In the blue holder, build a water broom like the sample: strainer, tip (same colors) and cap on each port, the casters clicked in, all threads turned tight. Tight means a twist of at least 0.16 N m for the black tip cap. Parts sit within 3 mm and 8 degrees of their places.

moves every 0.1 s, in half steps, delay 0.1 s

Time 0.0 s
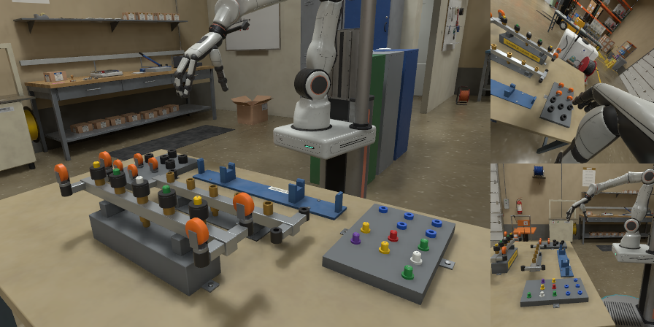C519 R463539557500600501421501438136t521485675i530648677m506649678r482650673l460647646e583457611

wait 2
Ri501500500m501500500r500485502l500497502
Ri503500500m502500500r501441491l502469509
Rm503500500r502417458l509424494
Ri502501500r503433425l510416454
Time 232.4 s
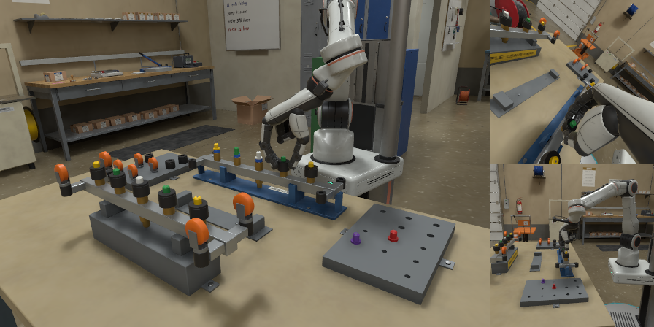C519 R522575459499600500419499559022t522547675i533590677m509589677r486561580l469559572e573482541

R499500502500572500500
R499498502501546498500
hold
hold
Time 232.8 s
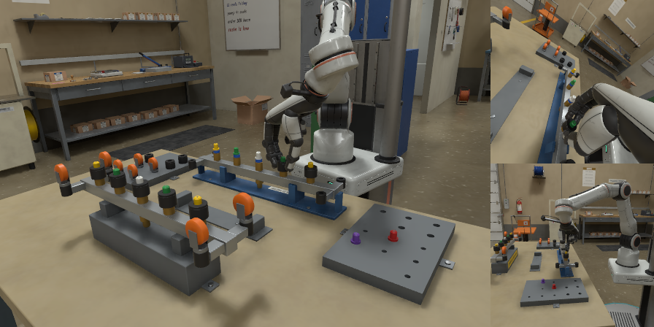C519 R522575459499600501444499583022t522547675i533589677m509589677r486561580l469559572e570485532

R502498504500500500500
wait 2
R501498503500532500500
R499498502500566500500
R497500501500578500500
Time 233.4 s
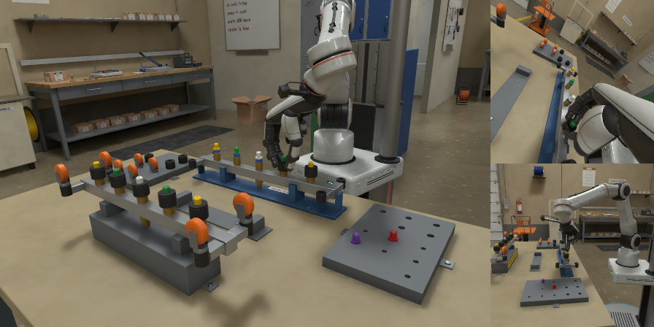C519 R522575459498600501459499591022t521547675i534589677m509590677r486561580l469559572e567488527

R498498503501572498500
R501498503499546497500
R501498503
Rt509524492m499487495
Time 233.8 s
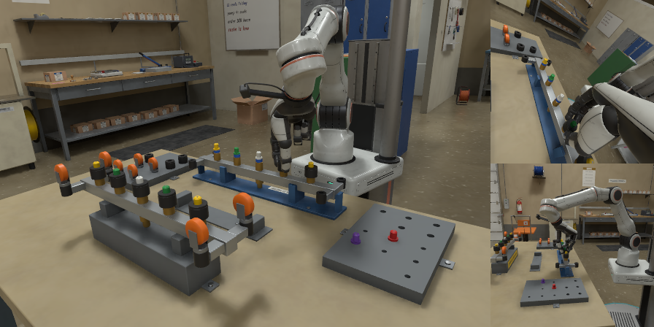C519 R522576459499600501500499600021t518547675i534588677m509590677r486561580l469559572e562492521

R502498504500500500500
hold
R501498503500504500500
R501498503500530500500t510524492
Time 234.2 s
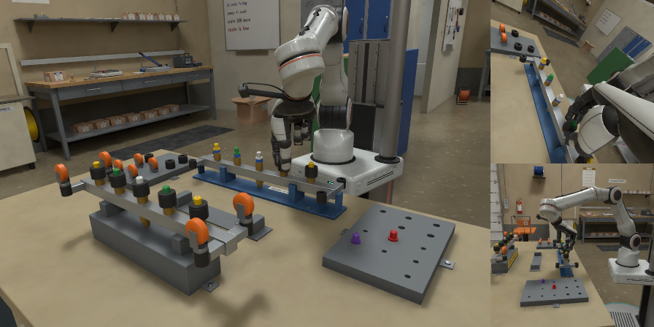C519 R522576459499600501500499600021t518547675i534588677m509590677r486561580l469559572e562492521

R501498503500552500500
R499498504498538499500
R499498504498514499500t512524492i497487496
hold
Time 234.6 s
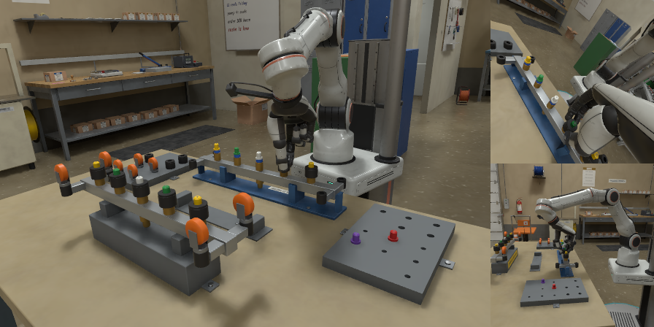C519 R521576459499600501526499597021t517547675i534588677m508590677r486561580l469559572e558494520

hold
R501498503500530500500t514525491
R501498503500556500500
R501498503501542498500
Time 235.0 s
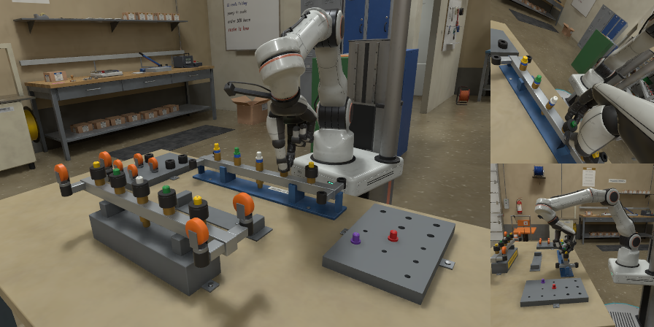C519 R521576459498600502539499592021t517547675i534587677m509591677r486561580l469559572e556496519

hold
R502498504498504499500t516526491m500486494
hold
hold
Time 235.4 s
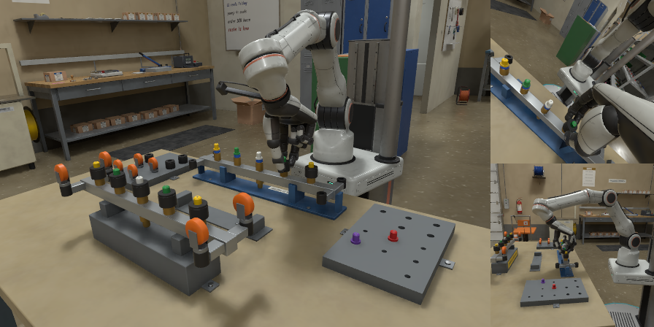C519 R521576459499600502549499587021t517546675i534587677m509590677r486561580l469559572e555496519

Rt513520494i498491497m499489496
Rt504507499i499497499m500496499
Rt500499500i500501500m500501500
Rt500499500
Rt501499500i500502500m500502500
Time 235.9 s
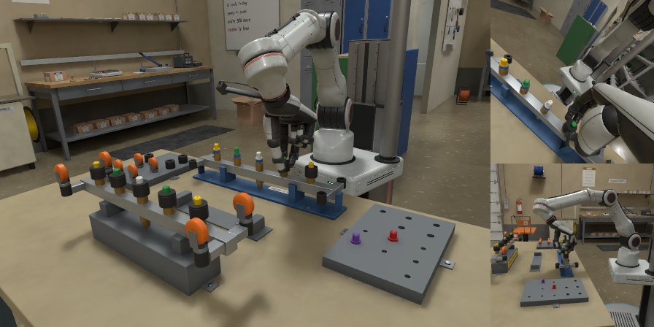C519 R522576459499600502550499587026t516544675i534589678m509592678r486561580l469559572e555496519

Rt501499500i500502500m500503500
Rt502494500i499506500m500506500r500499502l500499502
Rt504491500i499509500r500500505
Rt504492501i500507500r500499506l501498507
Rt502496501i500503500m500501500r500495506l501499505
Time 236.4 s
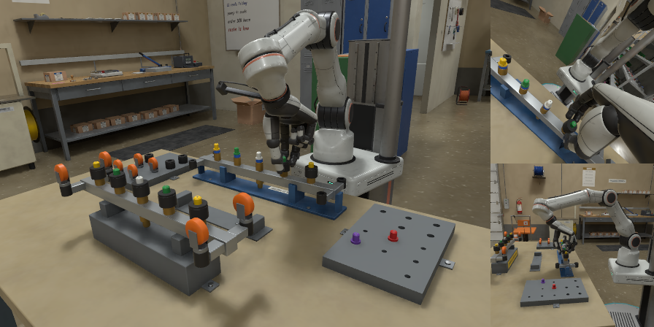C519 R522576459499600502550499586040t519536676i533597678m509598678r486561583l469558574e555496519

R501492503r500496506l502497505
R501466503t501500500r500498506l501498504
R496442507500498500500r500501505l501499504
R470442523499482502500r500500503
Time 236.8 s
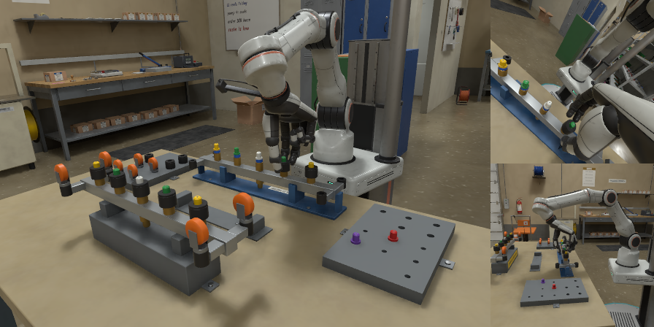C519 R522573459500600502550499587043t521534676i534599678m509598678r486557590l470555581e555496520

R439462540499464502500r500500502l500500502
R421478553500454500500l500501502
R413486560503450499500
R412492561502448501500
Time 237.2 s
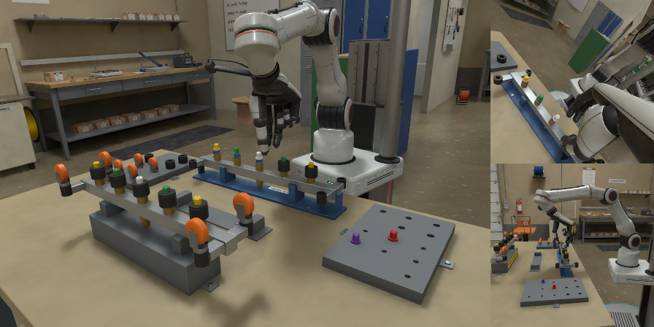C519 R510564466499600500530500596043t521534676i534599678m509598678r486557594l470555584e555493524

R410496562502446501500
R411498560501446503500
R411500560501446503500
R412500561501446503500
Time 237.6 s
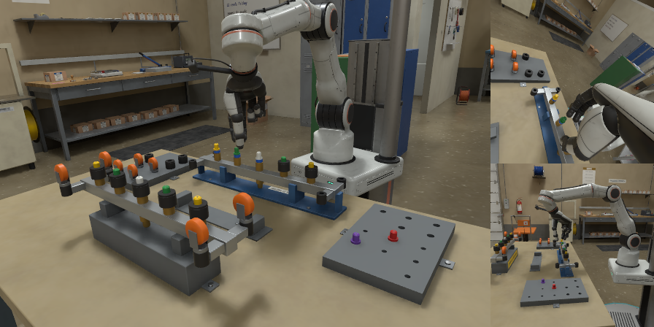C519 R488563480501600500485500599043t521534676i534599678m509598678r486557594l470556585e556487535

R411504560499448504500
R411506560499448504500
R413510560499448504500
R412512561499448504500
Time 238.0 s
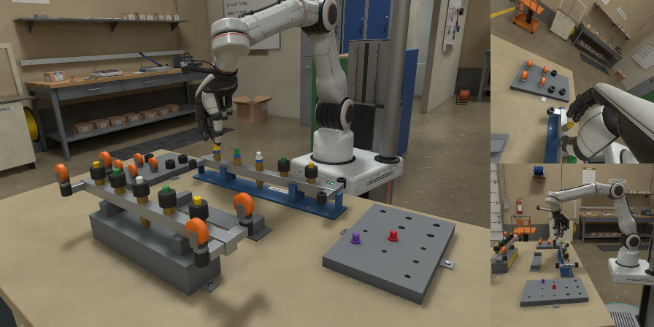C519 R471564491501600501452500588043t521534676i534599678m509598678r486557594l470556585e557484542

R413516560499448504500
R415522558499448504500
R417528557499450504500
R422538554498452506500
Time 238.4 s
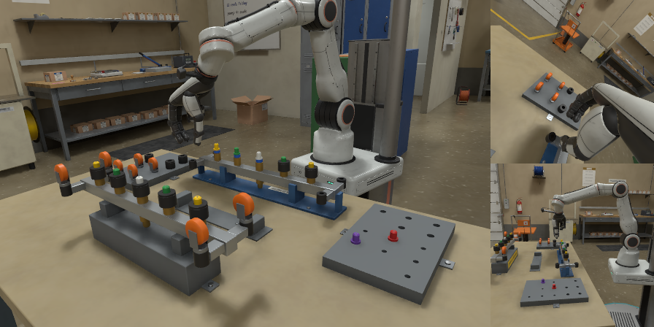C519 R452569503502600502421501562043t521534676i534599678m509598678r486557594l470556585e558482551

R427548550498456506500
R448552537497470505500
R470550523498484503500
R490532510499492504500
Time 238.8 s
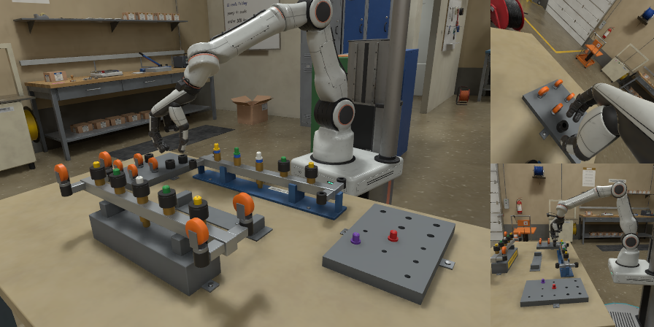C519 R437579513502600501406501535043t521534676i534599678m509598678r486557594l470556585e555482554

hold
hold
hold
R497510501
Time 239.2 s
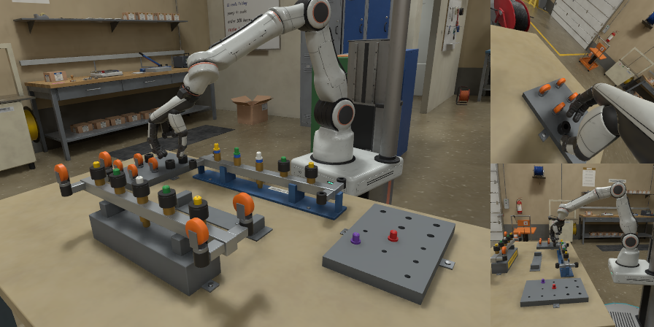C519 R436583514500600501405500531043t521534676i534599678m509598678r486557594l470556585e554482554

R494522501
R496528502
R501526503
R502520501
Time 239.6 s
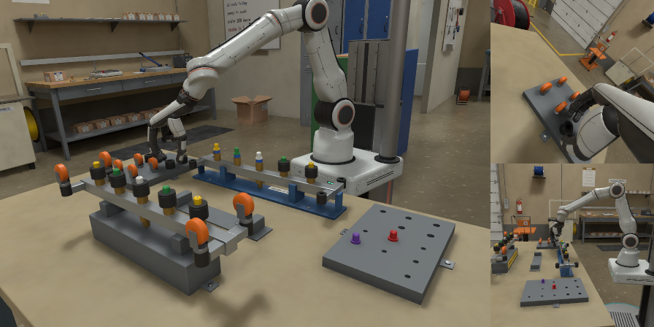C519 R435588514500600501405500531043t521534676i534599678m509598678r486557594l470556585e552483553

R502514501
R502506501
hold
hold
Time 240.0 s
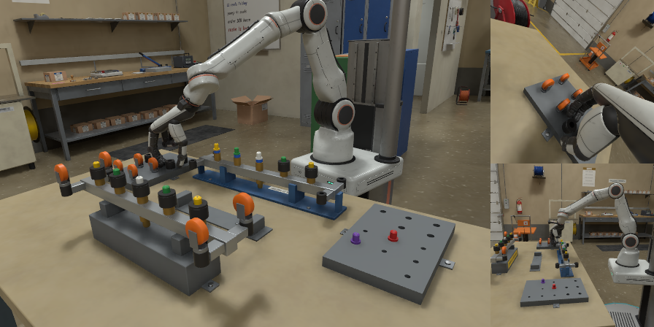C519 R435591514500600501405500531043t521534676i534599678m509598678r486557594l470556585e551483553

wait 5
Rt500504500i500497500m500495500
hold
Rt500504500i500497500m500495500
Rt500503500i500497500m500495500
Rt500503500i500497500m500495500
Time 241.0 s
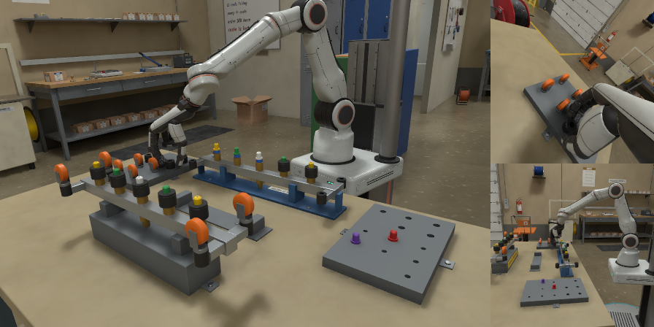C519 R435591514500600501405500531035t521538676i534596678m509593678r486557594l470556585e551483553

Rt500503500i500497500m500495500
Rt500504500i500497500m500495500
Ri500497500m500495500
Rt500499500i500496500m499500500
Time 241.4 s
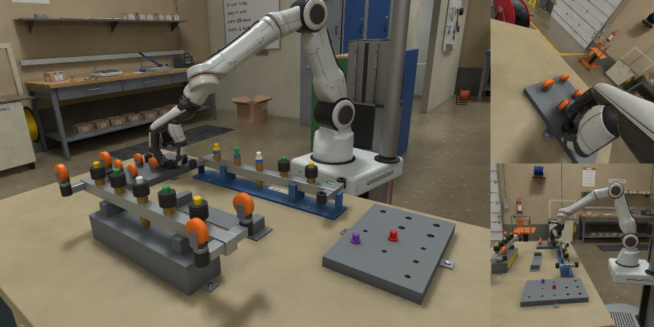C519 R435591514500600501405500531027t522541676i534592678m509588678r486557594l470556585e551483553

R502498501
Ri500496501
hold
Ri500495500m501500500
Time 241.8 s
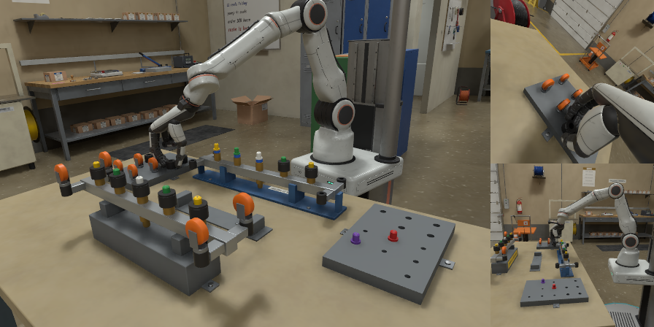C519 R435590514500600501405500531027t522540677i534587679m508587678r486557594l470556585e551483553

Rt500508499i499497499m500497499r500500499l500500499
Rt501513497i499496498m500494498r500500496l500500496
Rt501513497l501500496
R502492501t501513497i499494498m500494498r500500496l501501496
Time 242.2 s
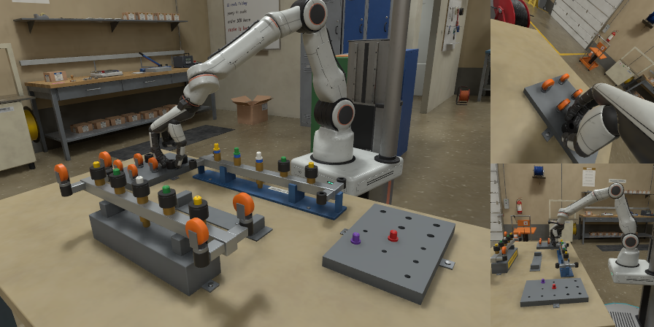C519 R435590514500600501405500531024t521542676i533587678m509586678r486557592l470556583e551483553

R502480501t501515496i499492497m500493497r500500496l501501496
R502468501t501516496i499491497m500492497r500500496
R502464501t502517495i499490497m500491496r500501496l500501497
R508456496500492500500r499501496l500501497
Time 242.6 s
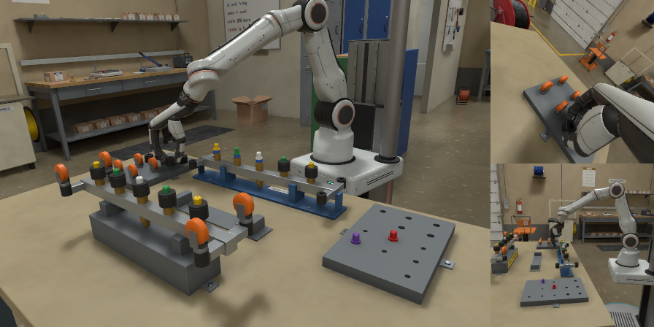C519 R435587514500600501405500532022t521542676i534586678m509586678r486557587l470557578e553483554

R520440489500474500500r499501496l500501497
R534436482500458500500
R541448479500450500500t502518495r500501497l500501497
R542466478498448499500t502521494i497489497m499490496r500502498
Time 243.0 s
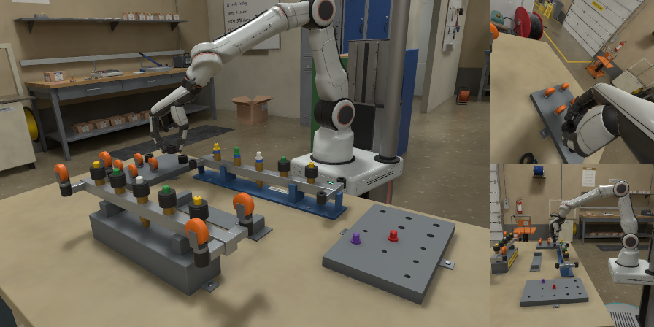C519 R438575512500600502401499514022t522543676i534586678m509586677r486558582l469558575e560480558

R539476478498450499500t502523493i497488496m499489495
R537482481498454499500t503524493m499488495r499502499
R534484482498458499500r499502499
R531486483496460499500
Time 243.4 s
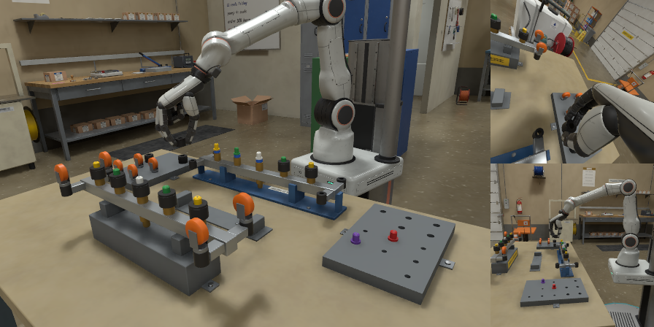C519 R447570507500600502403500477022t522543676i534586678m509585677r486560580l469559572e568478562

R531490483497460498500
R533490484498460499500
R533490484498460499500
R533490484497458498500
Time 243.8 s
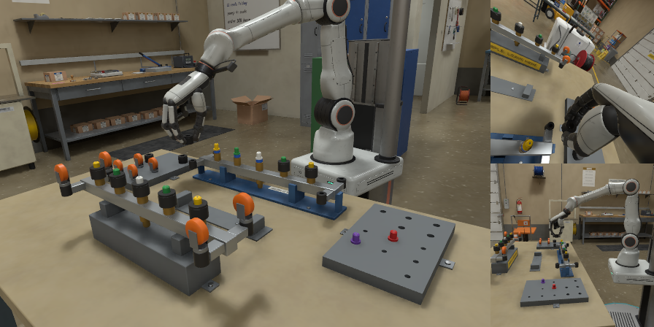C519 R455567502499600502416500446022t522543676i534586678m509585677r485561580l469559572e573478565

R535492480497456498500
R538492480498452499500
R540492477498448499500
R544492474498442496500
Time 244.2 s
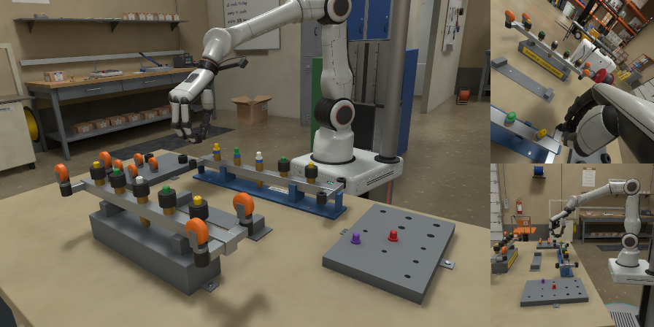C519 R462566499499600502436500423022t522543676i534586678m509585677r485561580l469559572e573478565

R550492473498438496500
R554492471498434496500
R559494467498426496500
R562496462499420497500
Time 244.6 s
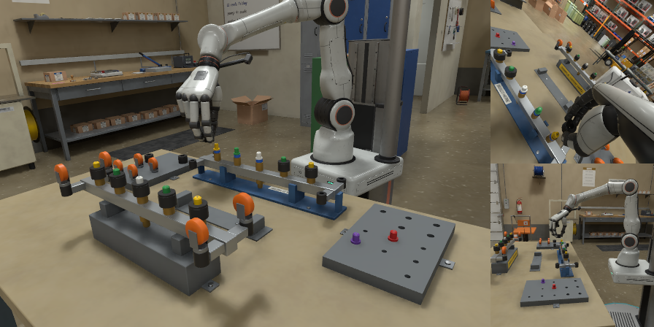C519 R474563492498600501485500401022t522543676i534586678m509585677r485561580l469559572e568478563

R565496462501416496500
R570498461500412493500
R571500459500406493500
R573502457501406496500
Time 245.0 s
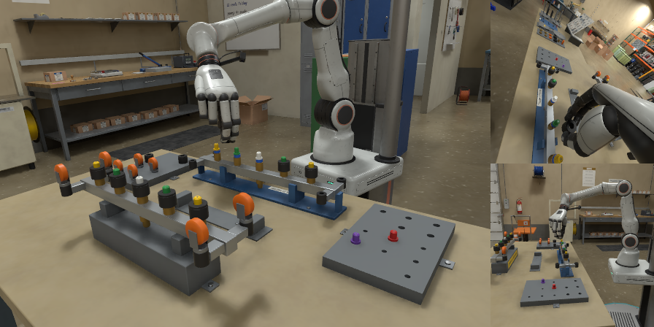C519 R488563483499600500547501412022t522543676i534586678m509585677r485561580l469559572e558481556

R575504457502406494500
R567506461502416494500
R553510468503432495500
R538510480503454495500
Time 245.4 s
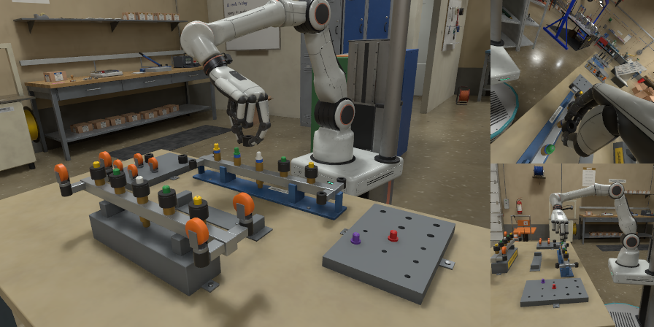C519 R501563475499600500589501454022t522543676i534586678m509585677r485561580l469559572e552484548

R517508492503480495500
R504502501
R501500503t502525493m500489496
Rt501518495i499491497m500493497r500501499
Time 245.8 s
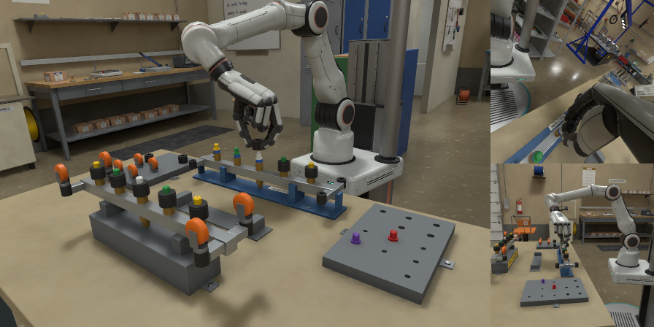C519 R506565472501600501597499474022t522543676i534586678m509585677r485561580l469559572e550486543

Rt501517495
hold
hold
R501500503
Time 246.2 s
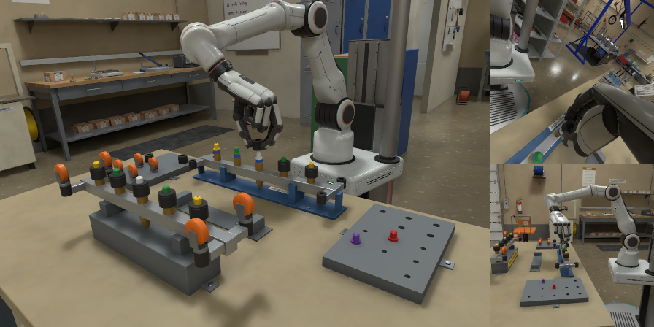C519 R506565472501600502596499474022t522543676i534586678m509586678r486561579l469559572e550486543

hold
hold
hold
R502506504496500499500
R504516505493500500500
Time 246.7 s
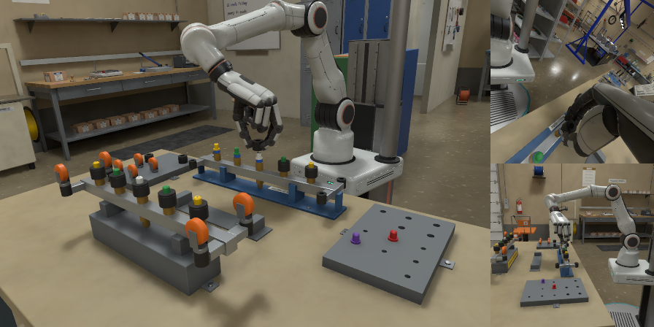C519 R506565473502600502596499474022t522543676i534586678m509586678r486561579l469559572e549486542

R502522504
R502522501
R502520501
R502516504
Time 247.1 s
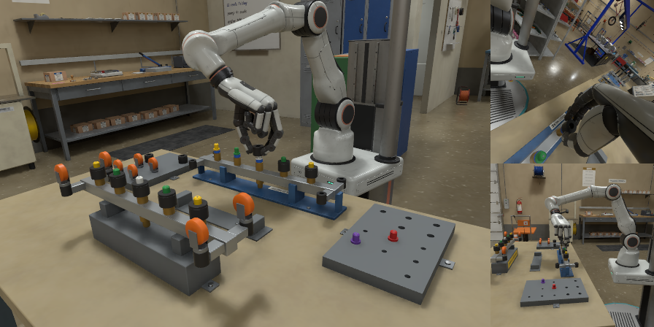C519 R506570473502600499596498474022t521543676i534586678m509586678r486561579l469559572e550486543

R501512503
R501510503
R502510501
R502510501
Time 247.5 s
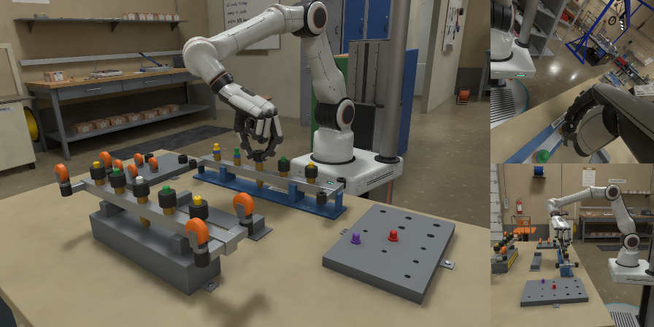C519 R506573473502600499596498474022t521543676i534586678m509586678r486561579l469559572e549486543

hold
Rt502517496
R501500503t503519495i498490497m499490497
Rt503518495m499491497
R501500503500504500500t503520494m499490496
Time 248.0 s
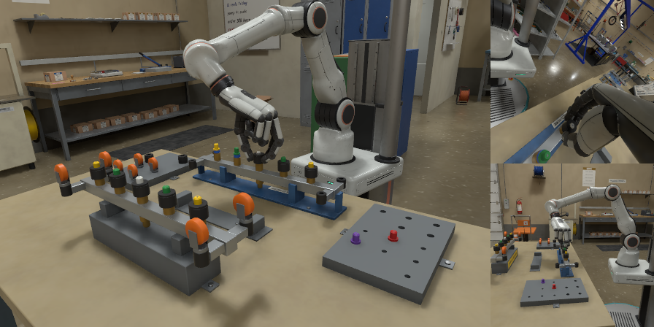C519 R507574473502600498596498474022t521543676i534586678m509586678r486561579l469559572e549487543

R501500503500530500500t502518495i498491497m500491496
R501500503500560500500t502515496i498492497m500493497
R501500503499576502500t502512497i498493498m500494498
R501500503497580501500t502511497i498494498
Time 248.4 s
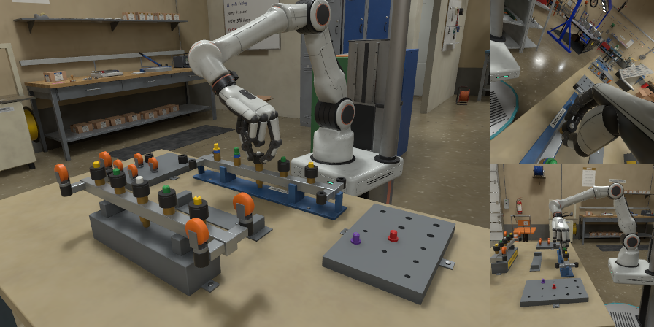C519 R507574473501600499580499440022t522543676i534586678m509586678r486561579l469559572e555483550

R502500504496582502500m500494498
R502500504498580503500t501511498m500495498
R501500503498576503500t501512497i499493498m500494498
R501500503496572502500t502513497
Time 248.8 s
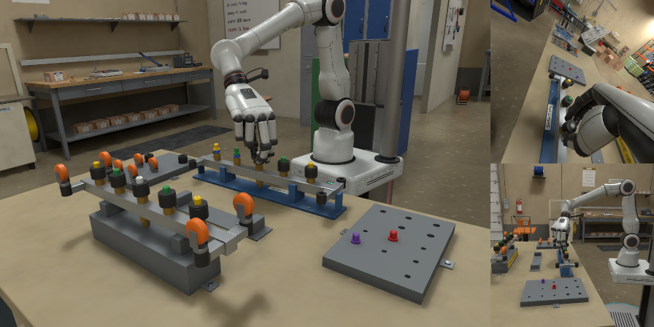C519 R507574472500600500539500408023t522542676i533586678m509586678r486561579l469559572e567479559

R501500503496566502500
R501500503498562503500
R501500503499554502500
R501500503501548503500t502511497
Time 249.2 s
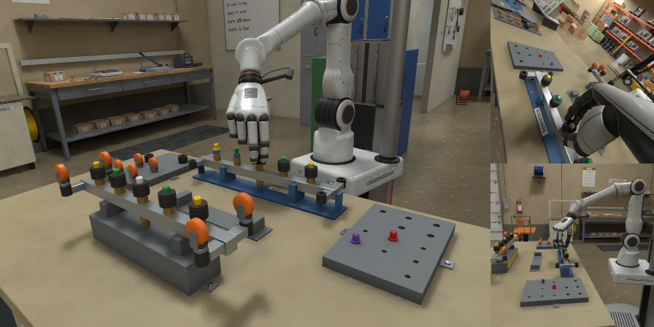C519 R507574472499600499491499400022t522543676i534586678m509586678r486561579l469559572e580477568

R502500501501542503500
R502500501498538503500t501510498
R501500503499534502500i499494498
R501500503501532503500t501511497
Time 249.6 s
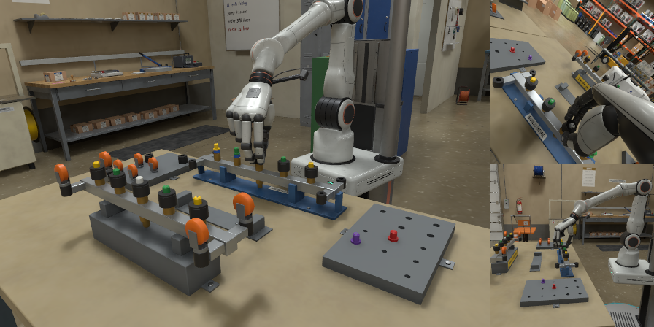C519 R506574472498600499461498408023t522542676i534586678m509586678r486561579l469559572e586478574

R501502503501530503500
R501500503500528500500
R502500501500528500500
R502500501502528501500t502512497i498492498
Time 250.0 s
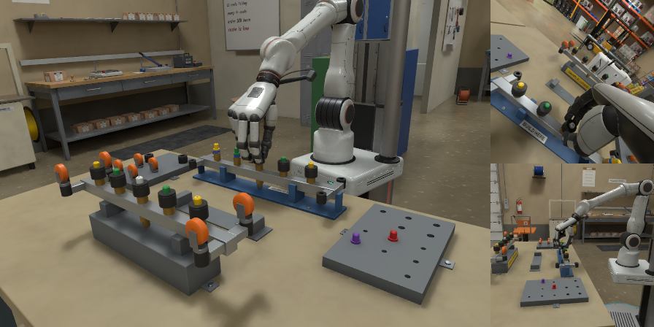C519 R506574472497600500441498419022t522543676i534587678m509586678r486561579l469559572e588478577

R501500503502526501500t502513497m499493497
R499502502500528500500
R501502503500532500500
R501500503502536501500
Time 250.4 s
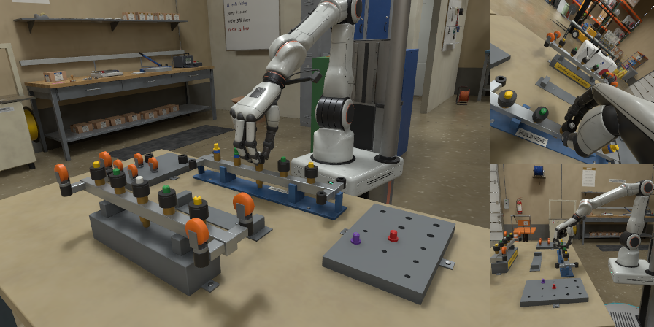C519 R506574472497600500425498434022t522543676i534586678m508586678r486561579l469559572e587478578

R502502501502540501500
R500502500502548501500
R499500502502560501500t501511498i499493498
R499500502503572499500m500494498
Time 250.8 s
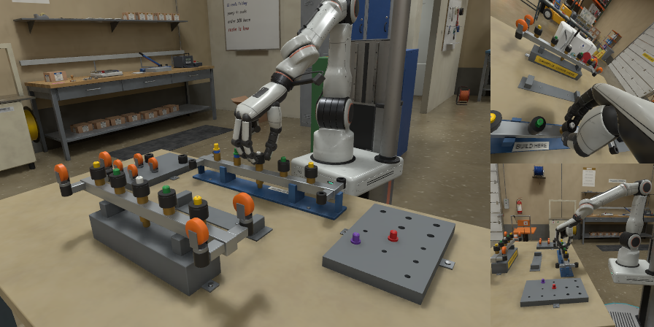C519 R506574472496600501405497469022t522542676i534586678m508586678r486561579l469559572e583478575

R499502502503580499500
R500502500503586499500t501510497i499494498m500495498
R499502502503590499500t501509498i499495498m500496498
R499502502503592499500t501507498i499496498
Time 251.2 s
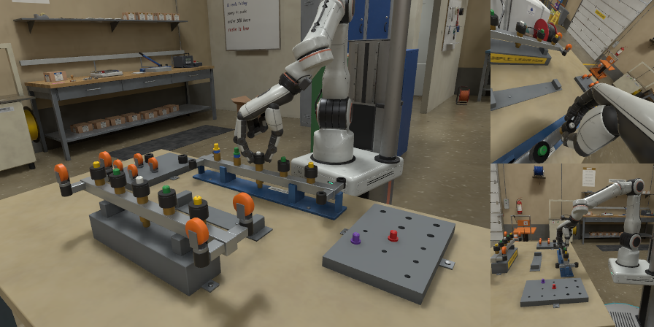C519 R506574472497600502405496532023t522542677i534586678m508586678r486561579l469559572e575478558

R499500502504598498500t501508498i499496499
R499502502502600497500t501510498i499495499
R499502502502602497500t501514497i499494499m500494498
R501502503502604497500
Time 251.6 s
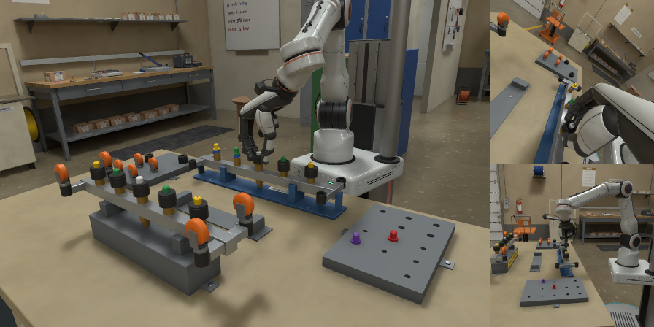C519 R506574472498600503445497583023t521541677i534586678m509586678r486561579l469559572e569482541

R501502503501604496500t502512497m500495498
R501502503499604497500t502510498i499496499
R501502503499604497500t502508498m500496498
R501502503498602496500t502507499i499497499m500497499r500500501
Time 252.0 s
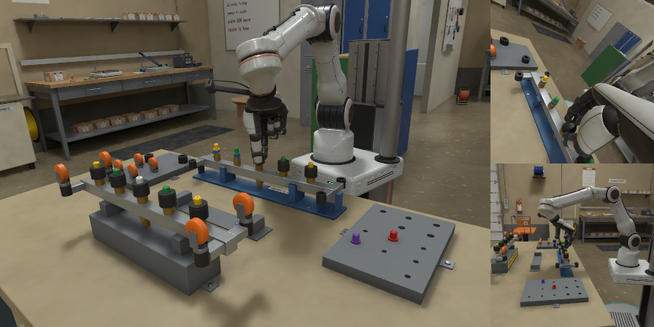C519 R506574473500600503520497598023t521542677i534586678m509586678r486561579l469559572e557491527

R501502503498596496500t502506499l501500501
R501500503498590496500i499498499m500497499r500499502l501499502
R499500502498582496500t502506499r500499502l501499503
R501500503495576497500r500499502
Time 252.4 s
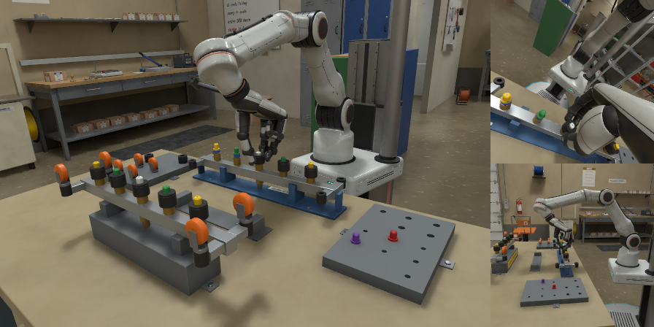C519 R506575473501600503579498561023t521541677i534586678m509586678r486560581l469558574e547494526

R501500503494570498500i499497499
R501500503496560499500t502508498
R499500502496536499500r500501499l500500499
Rt502509498i500496499m500496499r500501498l500501498
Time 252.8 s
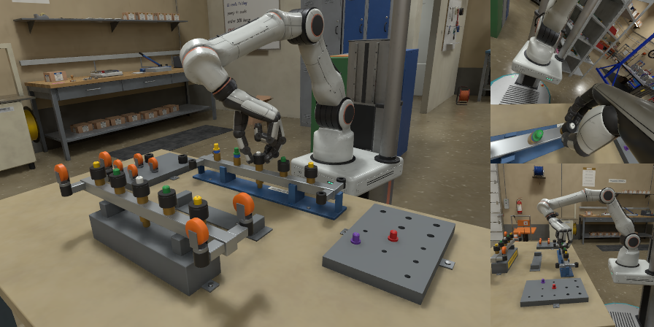C519 R507575473502600502598498518023t521542677i533586678m509586678r486560583l469558575e545492533

Rt502510498i500495499m500495498r499501497
Rm500494498
Rt502508498i499496499m500496498r500500499
R501500503498498499500t500503500i499499500m500499500r501500500
R501498503498494499500t500499500i500501500m500501500r501500501
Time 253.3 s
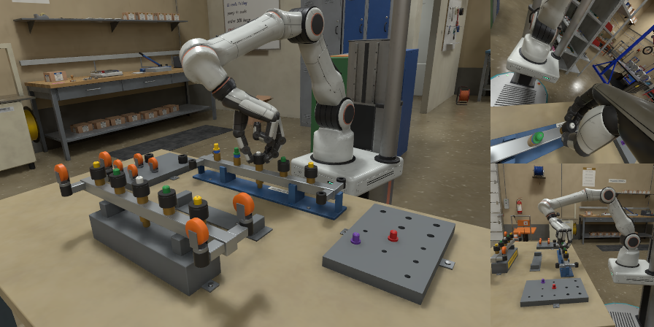C519 R507575473502600500599498516023t522542677i534586678m509586678r485561580l469559573e545491534

R499498502498492499500t500499500i500502500m500502500r500500501
R499500502498488499500t500498500i500502500m500502500
R502500501498468499500t500498500i500503500m500502500
R502498501500446500500t500495500i500507500m500507500r500499502l500499502
